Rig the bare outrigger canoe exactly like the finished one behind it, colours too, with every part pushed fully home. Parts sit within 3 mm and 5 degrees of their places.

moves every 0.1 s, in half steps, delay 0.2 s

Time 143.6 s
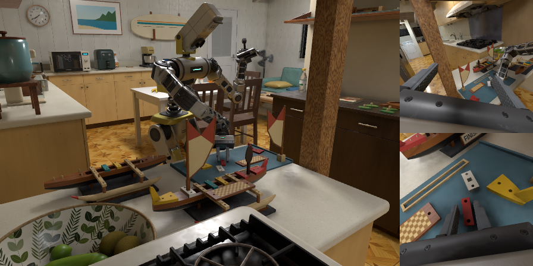C517 R529626555500561421400499500030e487553555 L571514674501507400408538501110e560581738

hold
hold
hold
R500498500
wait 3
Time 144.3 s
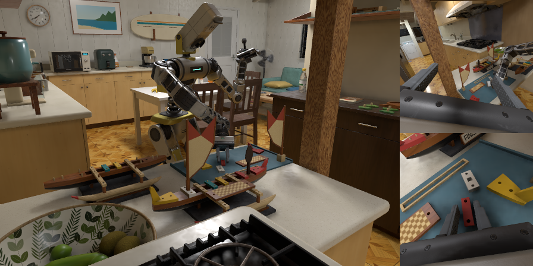C517 R528626555500561421400500500030e487553555 L571514674501507400408538501110e560581738

R500500500500500500470
hold
hold
hold
R500492500
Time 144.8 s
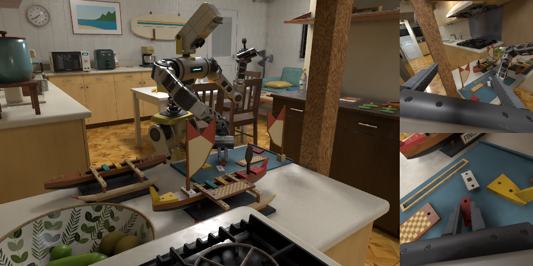C517 R528626555500561421400500500017e487553555 L571514674501507400408538501110e560581738

R500476500
R499456497
R496438495500498500500
R488426484500494500500
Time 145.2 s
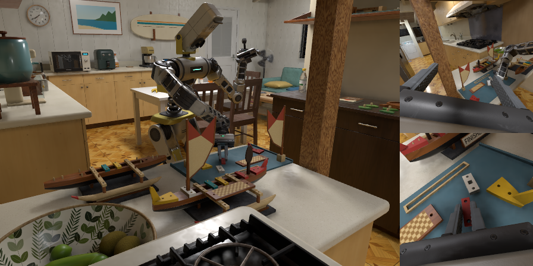C517 R528622555500561421400500499017e486552554 L571514674501507400408538501110e560581738

R477420471500492500500
R462426457500488500500e431436464
R446438445500486500500
R432454437500484500500
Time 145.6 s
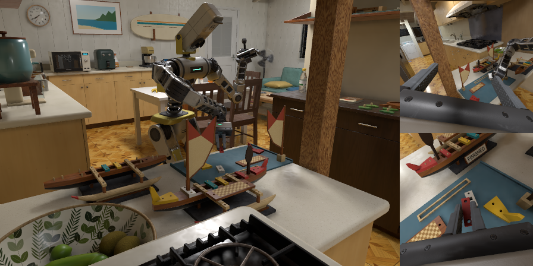C517 R526608552503562421400500496017e479542549 L571514674501506400408538501110e560581738

R425470434500484500500
R420480438500482500500
R414486444500482500500e326502526
R409490450500482500500e320512550
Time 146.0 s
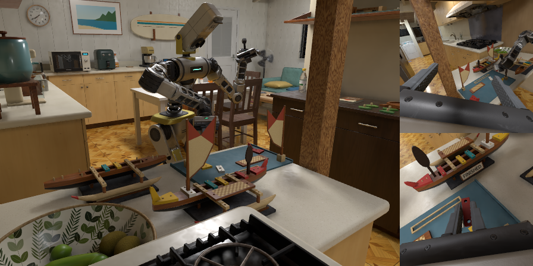C517 R510597537514562423402500482017e453532543 L571514674501506400408538501110e560581738

R404492454497482501500e327506574
R402492462498480499500e341498595
R400496470500482500500e360492610
R396500482500482500500
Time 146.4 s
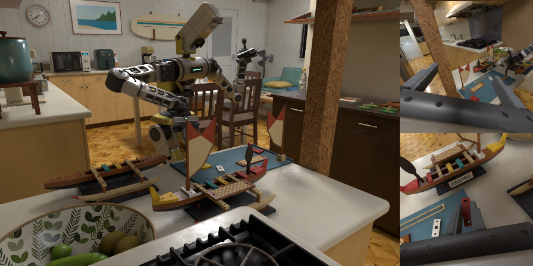C517 R490595527525562425405500468017e416532552 L571514674501506400408538501110e560581738

R397502489500482500500
R394504497500484500500
R393506503500484500500
R397510510500484500500e460468606
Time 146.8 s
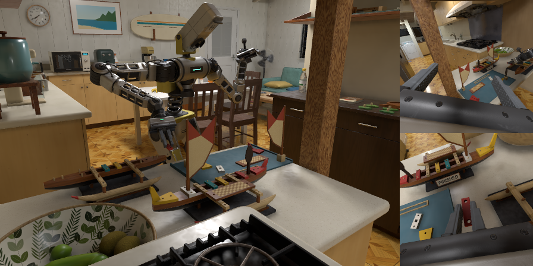C517 R468595523535562429410500456017e390528578 L571514674501506400408538501110e560581738

R404516513501486498500
R422526514501490498500
R442536509500492500500
R466538504
